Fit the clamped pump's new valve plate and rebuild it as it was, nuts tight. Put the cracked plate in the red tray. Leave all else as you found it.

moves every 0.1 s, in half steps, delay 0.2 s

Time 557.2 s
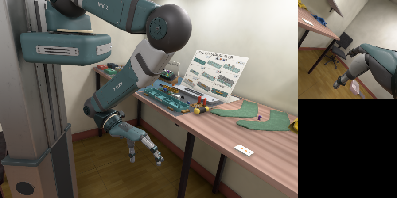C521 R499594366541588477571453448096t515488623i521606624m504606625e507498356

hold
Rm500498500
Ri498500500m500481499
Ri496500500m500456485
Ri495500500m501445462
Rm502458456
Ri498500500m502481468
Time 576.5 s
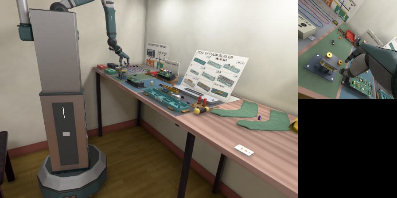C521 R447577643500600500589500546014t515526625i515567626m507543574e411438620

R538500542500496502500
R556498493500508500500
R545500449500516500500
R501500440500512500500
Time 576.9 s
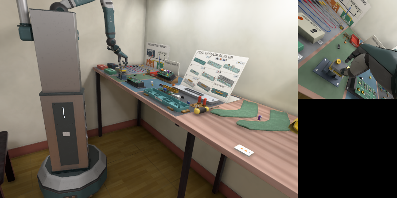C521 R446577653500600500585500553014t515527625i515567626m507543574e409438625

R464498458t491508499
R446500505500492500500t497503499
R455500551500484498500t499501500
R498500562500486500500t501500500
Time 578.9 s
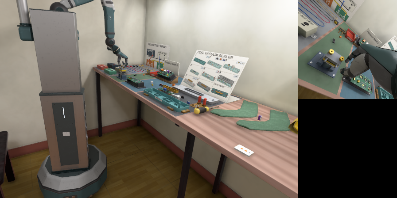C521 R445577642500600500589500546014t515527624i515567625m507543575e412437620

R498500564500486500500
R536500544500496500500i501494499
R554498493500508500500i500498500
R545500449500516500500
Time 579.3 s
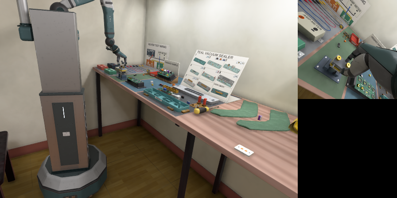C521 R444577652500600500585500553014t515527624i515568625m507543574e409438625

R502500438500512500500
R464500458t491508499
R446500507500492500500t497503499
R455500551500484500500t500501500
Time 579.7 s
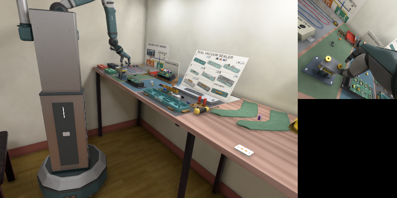C521 R450577645500600500588500547017t517524625i515567626m507543574e412438621

R499500560500488500500
R538500542500496500500i501494499
R556498493500508500500
R543500450500516500500i500499500
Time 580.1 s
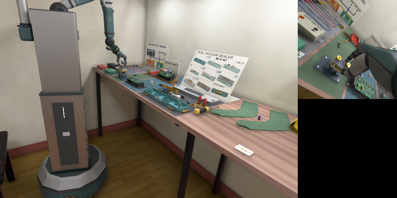C521 R444577652500600500585500553014t515527625i515568626m507543574e409438625

R501500440
R464498458t491508498
R446500505500492500500t497503499
R455500551500484500500t500501500
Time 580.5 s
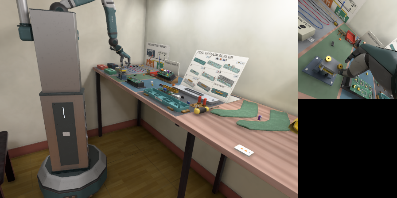C521 R450577645500600500588500547016t517524625i515567626m507543574e412438621

R498500562t501499500
R538500542
R556500493500508500500
R545500449500516500500
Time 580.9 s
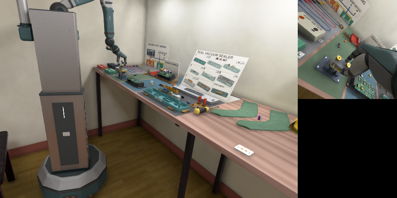C521 R443577651500600500585500553014t515527624i515568626m507543574e409437625

R502500438
R464498458t491508499
R444500507500492500500t497504500
R455500551500484500500t500501500
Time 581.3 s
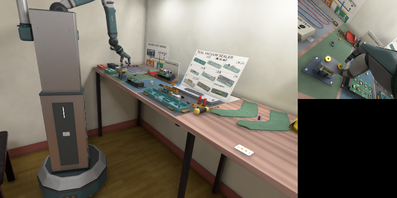C521 R450577645500600500588500547017t517524625i515567626m507543574e412438620

R498500562500488500500
R538500542500496500500
R554500493500508500500
R543500448500516500500
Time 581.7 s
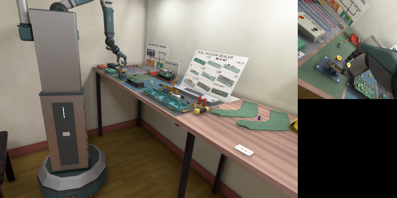C521 R443577651500600500585500553014t515527624i515568626m507543574e409437625

R501498440
R464498458t492507499
R446502507500492500500
R455500551500484500500t500501500
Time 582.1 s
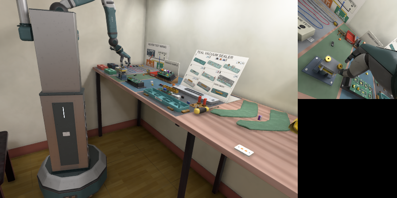C521 R450577645500600500588500547016t517524625i515567626m507543574e411438621

R499500560
R538500542
R556500493500508500500
R545500449500514500500
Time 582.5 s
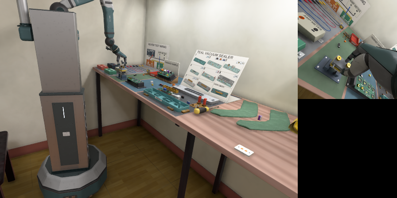C521 R443577651500600500585500553014t515526624i515568626m507543574e409437625

R501498440500512500500
R462498460t494508499
R444502507500492500500t498503500
R455500546500484498500t500501500
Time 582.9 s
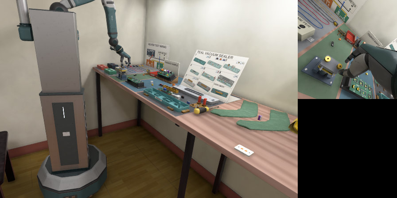C521 R449577644500600500588500547015t516525625i515567626m507543574e411437620

R494502536500492500500
R526504505500502502500
R531500492500506500500
R514500495
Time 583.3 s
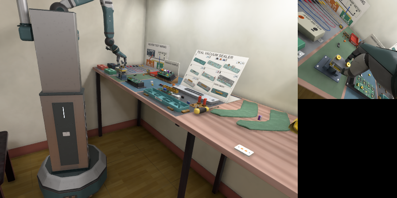C521 R443577649500600500585500552014t515527625i515568626m507543574e409437624

R502500500500500500500
hold
Rt500505500i500494500
hold
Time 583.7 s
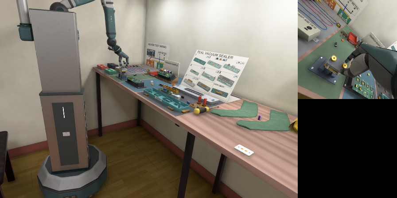C521 R447577648500600500587500550013t515527625i515567626m507543574e410438623

Rt500505500i500494500
Rt500505500i501494500
Rt500500499i501494500
R500500500t500501500i500496500
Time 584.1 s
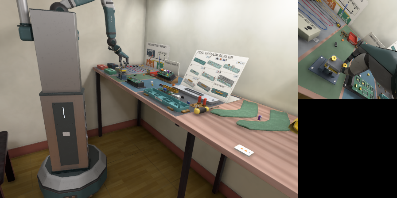C521 R447577648500600500587500550006t515531625i515561626m507543574e410438623

Rt501505498i501495498m500500499
Rt501511497i501492496m500500497
Ri501493497
R500498500i501492498m500500497
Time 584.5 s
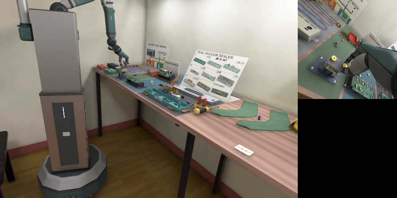C521 R447577648500600500587500550005t515531625i516558626m507543574e410438623

R500496500m500500497
Rm500500497
R500498500
Ri502491497m500500497
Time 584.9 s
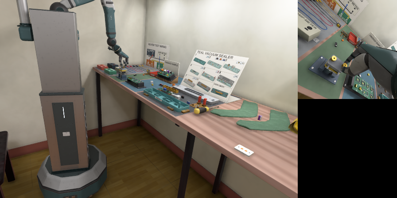C521 R447577648500600500587500550003t515533624i516559626m507543571e410437623

R500498500
hold
R500496500t501508498m500500497
R500482500
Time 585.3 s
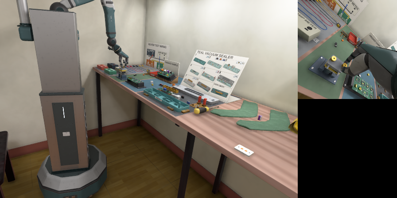C521 R447577648500600500587500550003t515533624i516558626m507544567e410437623

R502468502
R514468507502500494500m500501498
R529476514507500490500
R555488525511502483500
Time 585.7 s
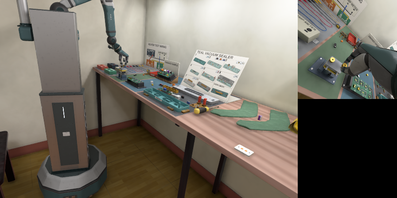C521 R447573648500600500587500550004t515533624i516558626m507544565e408434622

R578496537513502475500
R590502541516500471500
R588508541516502471500
R572526532
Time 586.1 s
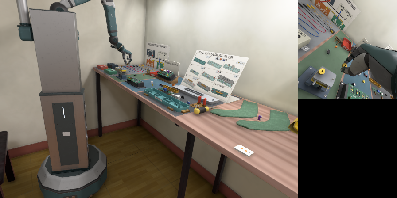C521 R458570654512599507586486549004t515533624i516558626m507545563e410436622

R551550523500500498500
R529578514491500516500
R514596507487500525500
R504592502486500527500
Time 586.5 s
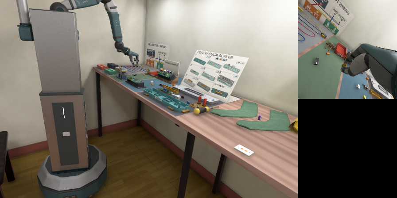C521 R473575661523596513584474547004t515533624i516558626m507545563e415448624

R502576500487500523500
R502554500491500516500
R500538500495500510500
R500530500498500506500
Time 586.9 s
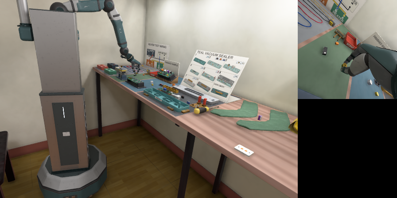C521 R475595661504600502587496549004t515533624i516558626m507545563e419464626

R500526500
hold
R500504500500500500500
hold
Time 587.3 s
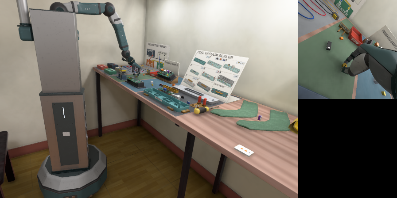C521 R474601661500600500587500549004t515533624i516558626m507545563e420468627

hold
Rt501504499i500496499
Rt500501500i500499500
Rt500498500i500502500
R500496500t500496500i500504500
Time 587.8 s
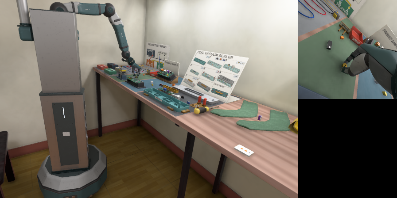C521 R474602661500600500587500549005t515532624i516559626m507545563e420469627

R500482500500500498500t500493500i500509499m500500502
R500466500502500496500i499508499m500499505
R498450498505500490500t500498500i499505500m500499504
R496438498509500484500i499501500m500499507
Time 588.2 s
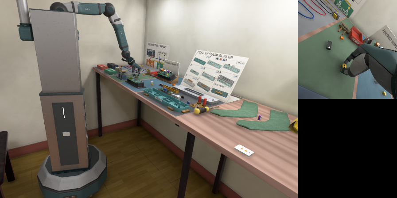C521 R474600661501600500587499549011t515528624i516563626m507545563e420467627

R496420498513500477500m499500506
R494406498516500473500
R488406497513500475500i500499500m500500502
R476418497511498479500m500500502
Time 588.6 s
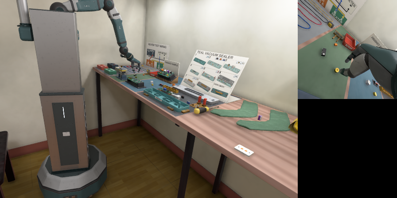C521 R474585661514599508586484548014t515526624i515568625m506543572e417453625

R452446497502496494500
R426474498495494510500
R404492494489492521500
R394502490485490525500
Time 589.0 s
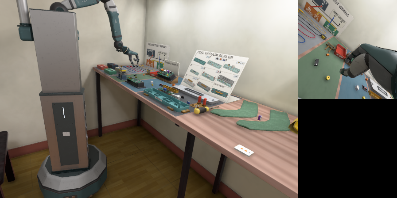C521 R470571661524596514583472548014t515526624i515567626m506543574e413444624

R401504488483490525500
R415506487485492523500
R440512491489494517500
R464518496493496510500
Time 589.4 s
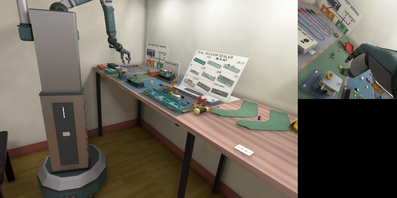C521 R449570658509599506583490555014t515526624i515567626m506543574e406435626

R484514499
hold
R500500500500500502500
hold
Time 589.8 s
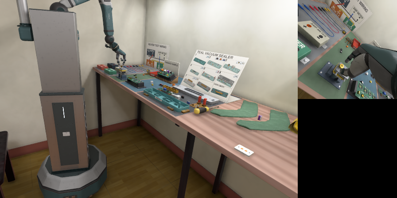C521 R440573656501600500582499558014t515526624i515567626m506543574e405434627

hold
hold
hold
hold
R504508502500500500500
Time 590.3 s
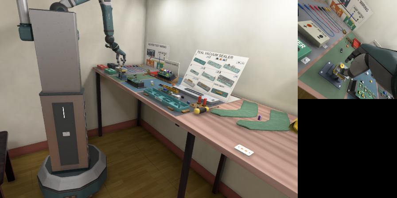C521 R440573656500600500582500558014t515526624i515567626m506543574e405434627

R508518504
R506522504
R502520504
R493512510500498500500
R489506517500494500500
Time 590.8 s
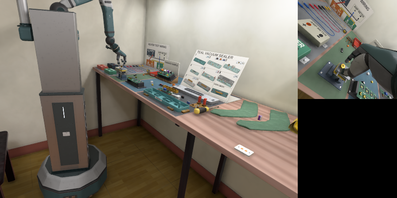C521 R441576657500600500582500558014t515526624i515567626m506543574e406437628

R502502528
R520502533
R523500513
R515500487500504500500
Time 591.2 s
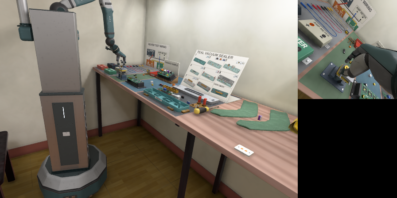C521 R440578660500600500580500560014t515526624i515567626m506543574e406439630

R511498475500506500500t498502500
R514498473500506500500t494502500
R519500475500506500500t490501500
R519500475500506498500t488502500
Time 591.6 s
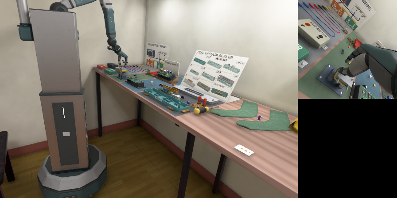C521 R443578661500600500581500558014t524526625i515567626m506543574e407439629

R496498466500504498500t487509498
R458500464t492509498
R438500500500492500500t499502499
R447500545500484500500t503499500
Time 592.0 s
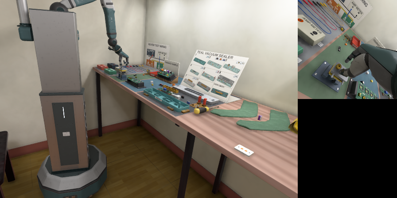C521 R445578654500600500584500555015t514525625i515567626m506543574e409439626

R495500560500488500500
R533502546i501493499
R554500499500508500500i500498499
R549498455500516500500i500499500
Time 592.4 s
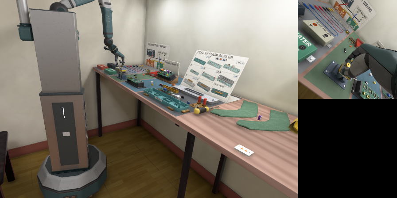C521 R438578661500600500580500561014t514527624i515568626m506543574e405439631

R509496440
R471498454t493508499
R444502501500492500500t498503500
R449500547500484500500t500501500
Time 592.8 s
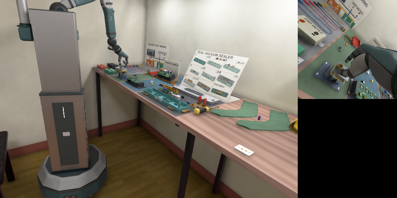C521 R443577653500600500584500555015t515525624i515567626m506543574e408438626

R493500560500488500500
R533500546i501494499
R556500499500508500500
R549500455500516500500i500500499
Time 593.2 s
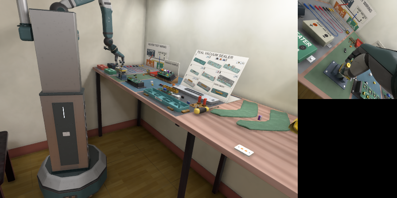C521 R437578659500600500580500561014t515527624i515568626m506543574e405438631

R508498438
R471498454t491507499i500501500
R446500501500492500500
R449500547500484500500t500501500
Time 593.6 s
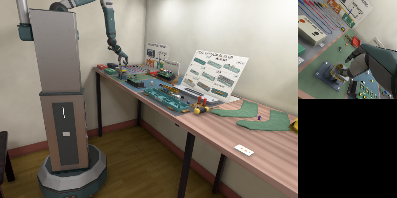C521 R444577655500600500584500555016t517524625i515567625m506543574e408438627

R493500560500488500500t501500500i500499500
R533500546i500494499
R556500499500508500500i500498500
R549500453500516500500
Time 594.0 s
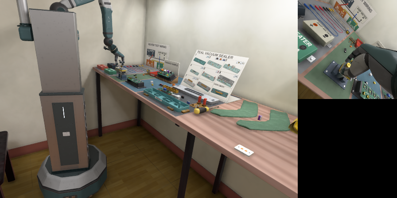C521 R437578660500600500580500561014t515527624i515569625m506543574e405438631

R508498438
R471498454t492508499
R446500501500492500500t498503499
R449500547500484500500t500501500
